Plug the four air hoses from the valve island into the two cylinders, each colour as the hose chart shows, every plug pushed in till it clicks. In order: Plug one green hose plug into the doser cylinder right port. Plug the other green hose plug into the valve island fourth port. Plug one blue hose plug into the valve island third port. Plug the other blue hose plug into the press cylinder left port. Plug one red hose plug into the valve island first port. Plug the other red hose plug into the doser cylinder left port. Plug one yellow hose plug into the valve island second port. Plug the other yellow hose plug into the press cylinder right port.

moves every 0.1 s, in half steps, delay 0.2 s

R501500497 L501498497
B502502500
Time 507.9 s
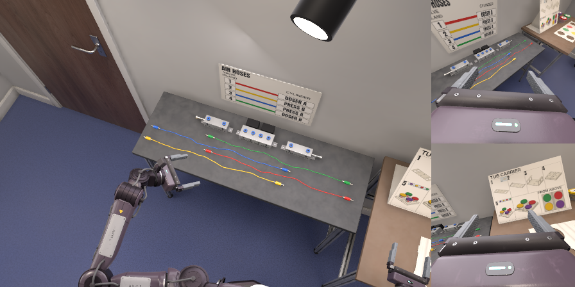C565 R653856307539507592591515461110e579889198 L460834380579550535540501408110e389810278

B506508501
B513516502
B520523503
B526530504
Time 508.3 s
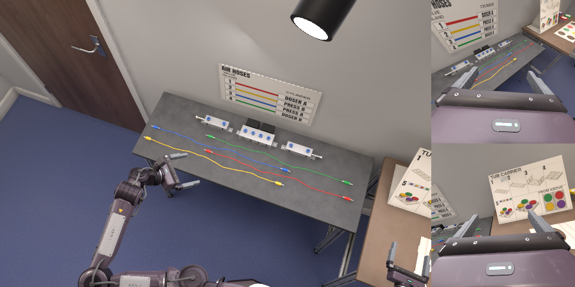C565 R652856310538507592591515461110e577889203 L458833383579550535540501408110e387810282

B530537505
B534542505
B538546506
B541549507
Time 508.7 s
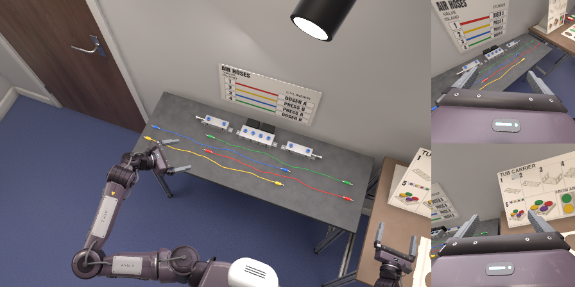C565 R642856331537507593591515462110e570889222 L448834402579550536542501409110e378810299

B542551507
B543551506
B542551506
B541549507
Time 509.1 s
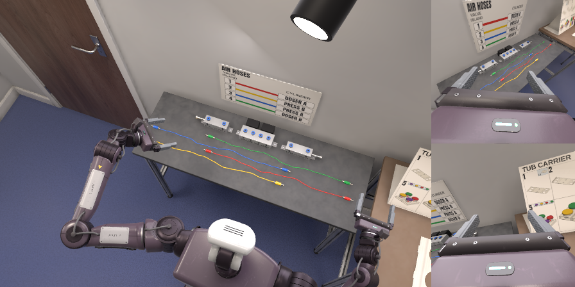C565 R628856361535507593592515464110e558889250 L432834427578550538543500410110e365810323

B538546506
R501498496 B535542506
B531537505
B526531504
